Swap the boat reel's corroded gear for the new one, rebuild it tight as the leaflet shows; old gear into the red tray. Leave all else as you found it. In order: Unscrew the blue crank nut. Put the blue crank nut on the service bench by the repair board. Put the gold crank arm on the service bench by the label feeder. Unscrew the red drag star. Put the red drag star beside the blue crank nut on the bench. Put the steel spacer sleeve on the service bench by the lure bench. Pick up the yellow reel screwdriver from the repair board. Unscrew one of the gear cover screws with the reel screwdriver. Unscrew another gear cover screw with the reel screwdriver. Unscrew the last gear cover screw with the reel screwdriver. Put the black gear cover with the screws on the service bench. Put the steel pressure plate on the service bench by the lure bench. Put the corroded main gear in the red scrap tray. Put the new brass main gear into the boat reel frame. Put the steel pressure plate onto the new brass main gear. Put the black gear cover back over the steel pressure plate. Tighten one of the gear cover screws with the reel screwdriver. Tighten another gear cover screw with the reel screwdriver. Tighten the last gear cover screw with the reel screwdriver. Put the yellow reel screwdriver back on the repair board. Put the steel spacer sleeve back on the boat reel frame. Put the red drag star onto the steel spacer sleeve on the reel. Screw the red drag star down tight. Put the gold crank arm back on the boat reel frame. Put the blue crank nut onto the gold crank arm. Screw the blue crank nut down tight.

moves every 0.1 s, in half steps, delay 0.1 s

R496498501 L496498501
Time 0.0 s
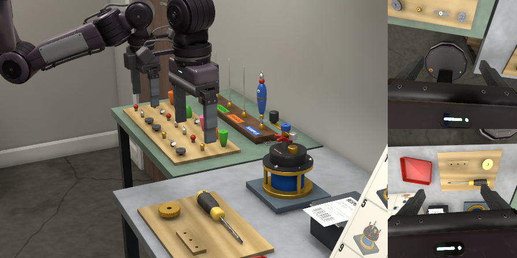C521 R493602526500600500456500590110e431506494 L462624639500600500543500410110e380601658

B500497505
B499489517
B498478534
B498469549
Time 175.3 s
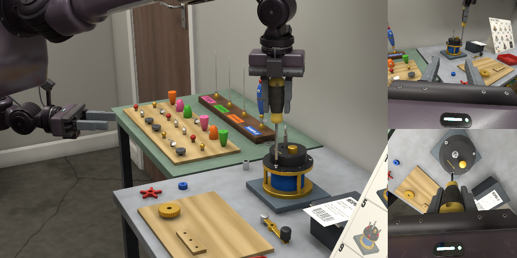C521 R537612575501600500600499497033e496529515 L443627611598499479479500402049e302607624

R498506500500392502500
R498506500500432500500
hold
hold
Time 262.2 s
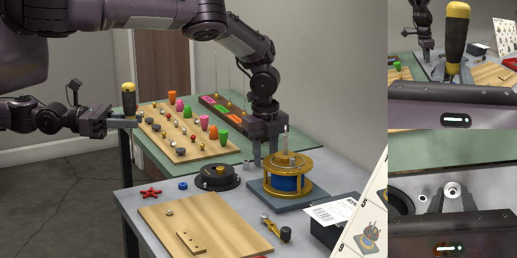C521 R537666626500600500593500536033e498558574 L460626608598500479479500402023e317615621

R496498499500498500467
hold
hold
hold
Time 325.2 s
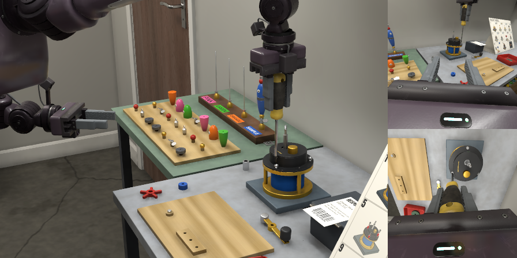C521 R537610575499600500587501549033e496526516 L443626611598499479479500402049e301606624

hold
hold
R498502502502500498500
R498506500
R496508499
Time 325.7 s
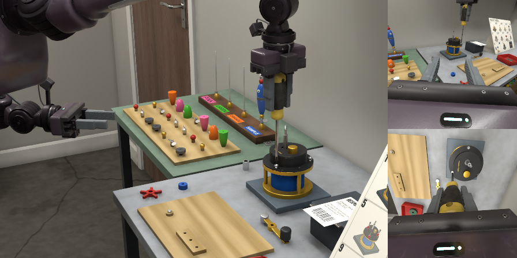C521 R537610575500600500586500551033e496526516 L443626611598499479479500402049e301606624

R496508499500508500500
R496504499500548500500e504518499
R496502499500588498500
R496504497500606498500
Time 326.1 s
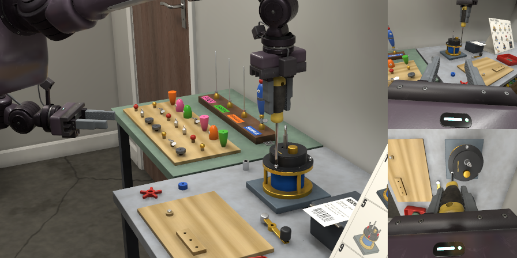C521 R537612575500600500593500538033e497528516 L443626611598499479479500402049e301606624

R496504497500612500500
R496506499500612500500e502502502
R496506499500612500500
R496504499500612500500
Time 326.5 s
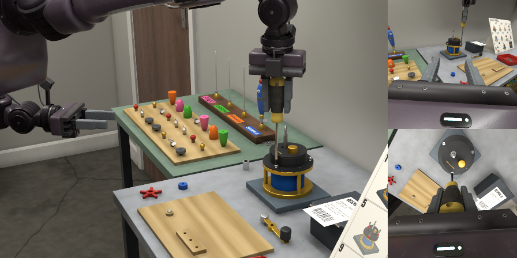C521 R537612575500600500586500449033e497531515 L443626611598499479479500402049e302606624

R496506499500612500500
R496506499500610500500e502502502
R496506499500610500500
R496506501500612500500
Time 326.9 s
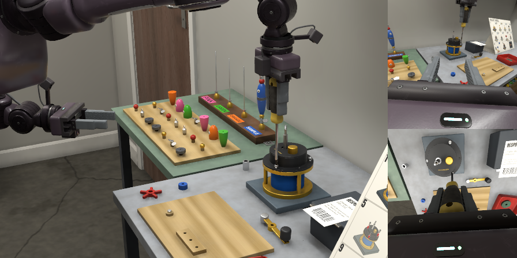C521 R537612575500600500519500402033e497532515 L443626611598499479479500402049e302606624

R496506501500612500500e502504502
R498506502502612500500
R498506502502612500500e500502500
R498506502502612500500
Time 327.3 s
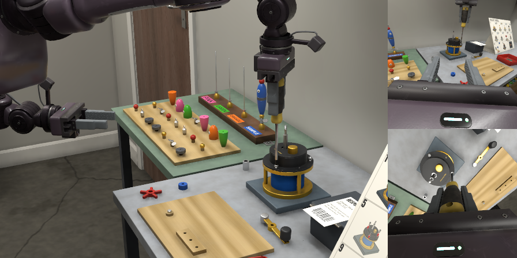C521 R537612575500600499448500414033e498532515 L443626611598499479479500402049e302606624

R498506502502610500500e500500500
R498506502502610500500
R498506502502612500500
R498506502502612500500e500500500
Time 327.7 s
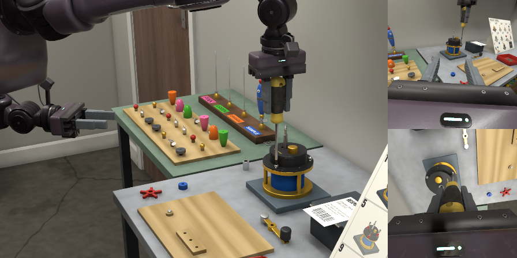C521 R537612575500600499402500481033e498532516 L443626611598499479479500402049e302606624

R500506500502610500500
R500506500502610500500
R498506500502612498500e500502500
R498506500502612498500
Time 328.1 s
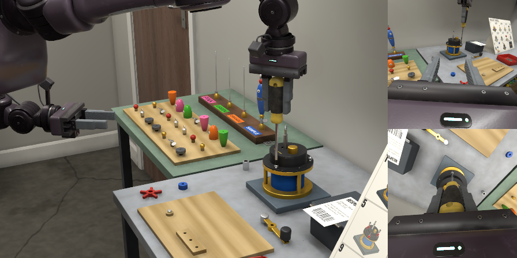C521 R537612575499600499420500560033e498533516 L443626611598499479479500402049e302606624

R498506500502612498500
R500506500502612500500e500500500
R500506500502604500500
R498506500500564498500
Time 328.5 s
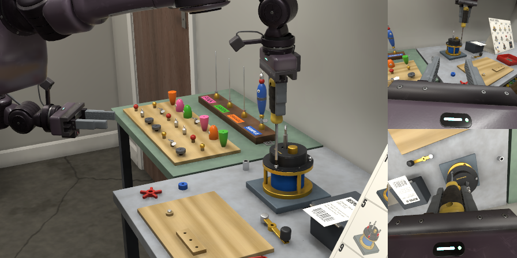C521 R537612575500600500492500600033e498532516 L443626611598499479479500402049e302606624

R498506500500522498500
hold
hold
R498498500e498492500
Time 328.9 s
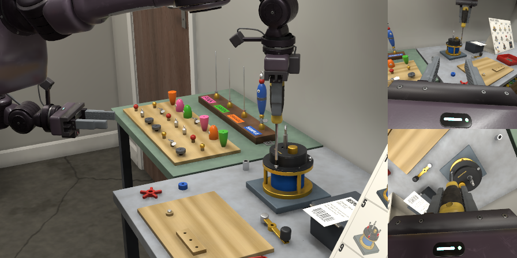C521 R537612575500600500521500598033e498533516 L443626611598499479479500402049e302606624

R498490500502492498500e496484499
R498488502500452498500e498486502
R498490502500408498500e499488504
R494496499500390500500
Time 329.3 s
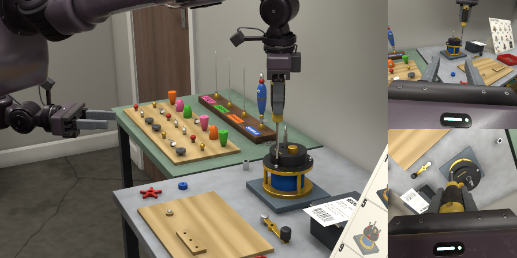C521 R538611575500600500496500600033e497530515 L443626611598500479479500402049e301606624

R496496501500386500500
R496498501500386500500
R496498501500386500500e500488508
R496498499500386500500
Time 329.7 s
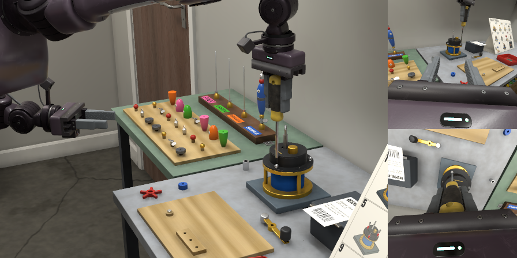C521 R537611575500600500428500570033e497530515 L443626611598499479479500402049e301606624

R496496499500386498500
R494498499500386500500e499490504
R494498499498386500500
R496496499500384498500
